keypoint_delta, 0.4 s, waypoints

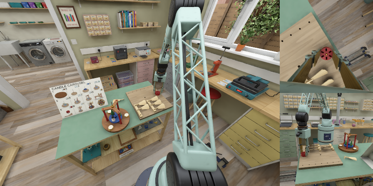R 211 701 842, 0 100 0, 97 0 -26, 56. Base. Camera 758, 0 65 76, 100 0 0

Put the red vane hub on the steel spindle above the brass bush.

R493476496510501498491501503 B500500500
